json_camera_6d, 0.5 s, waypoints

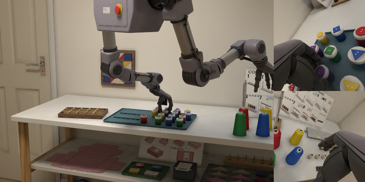R 588 -12 1787, 0 98 20, 79 -12 60, 96, tips 15 -12 123, 26 105 124, 5 106 125, -16 106 122, -40 102 103. L 162 116 2231, 0 98 20, -87 10 -48, 31, tips 15 -24 124, 23 -71 126, 5 -70 125, -11 -40 64, -27 -38 58. Base. Camera 610, 0 -98 -20
{"right": {"position": [0.588, -0.012, 1.787], "rotation": [-0.610, -0.158, 0.776, 0.792, -0.124, 0.598], "gripper": 0.096, "thumb": [0.015, -0.012, 0.123], "index": [0.026, 0.105, 0.124], "middle": [0.005, 0.106, 0.125], "ring": [-0.016, 0.106, 0.122], "little": [-0.040, 0.102, 0.103]}, "left": {"position": [0.162, 0.116, 2.231], "rotation": [0.487, 0.172, -0.856, -0.873, 0.100, -0.476], "gripper": 0.031, "thumb": [0.015, -0.024, 0.124], "index": [0.023, -0.071, 0.126], "middle": [0.005, -0.070, 0.125], "ring": [-0.011, -0.040, 0.064], "little": [-0.027, -0.038, 0.058]}, "base": [0.000, 0.000, 0.000]}

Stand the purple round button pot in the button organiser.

{"right": {"position": [0.588, -0.012, 1.787], "rotation": [-0.610, -0.158, 0.776, 0.792, -0.124, 0.598], "gripper": 0.096, "thumb": [0.015, -0.012, 0.123], "index": [0.026, 0.105, 0.124], "middle": [0.005, 0.106, 0.125], "ring": [-0.016, 0.106, 0.122], "little": [-0.040, 0.102, 0.103]}, "left": {"position": [0.160, 0.062, 2.220], "rotation": [0.502, 0.171, -0.848, -0.865, 0.104, -0.491], "gripper": 0.016, "thumb": [0.016, -0.033, 0.122], "index": [0.023, -0.065, 0.125], "middle": [0.005, -0.064, 0.123], "ring": [-0.011, -0.040, 0.059], "little": [-0.027, -0.038, 0.054]}, "base": [0.000, 0.000, 0.000]}
